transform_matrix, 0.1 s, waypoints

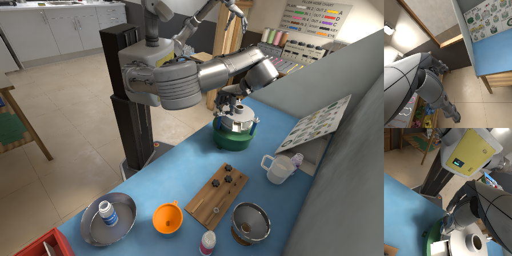R 468 -169 1018, 0 -1 -100, -90 43 -1, 6, tips 17 35 123, 18 66 124, 7 49 68, -11 47 60. L 385 555 1196, 0 0 -100, -100 0 0, 104, tips 9 10 133, 25 -112 135, 7 -113 135, -11 -113 131. Base. Camera 502 -834 1464, -19 74 -65, 95 30 7
right matrix: -0.430 -0.903 0.003 0.468 -0.903 0.430 -0.012 -0.169 0.009 -0.008 -1.000 1.018; gripper: 0.006; thumb: 0.017 0.035 0.123; index: 0.018 0.066 0.124; middle: 0.007 0.049 0.068; ring: -0.011 0.047 0.060
left matrix: 0.000 -1.000 -0.002 0.385 -1.000 0.000 -0.001 0.555 0.001 0.002 -1.000 1.196; gripper: 0.104; thumb: 0.009 0.010 0.133; index: 0.025 -0.112 0.135; middle: 0.007 -0.113 0.135; ring: -0.011 -0.113 0.131
base: 0.000 0.000 0.000

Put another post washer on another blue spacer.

right matrix: -0.486 -0.874 0.005 0.459 -0.874 0.486 0.002 -0.141 -0.004 -0.003 -1.000 1.020; gripper: 0.000; thumb: 0.017 0.041 0.121; index: 0.020 0.059 0.121; ring: -0.011 0.046 0.061
left matrix: 0.000 -1.000 -0.001 0.385 -1.000 0.000 -0.001 0.555 0.001 0.001 -1.000 1.196
base: 0.000 -0.001 0.000
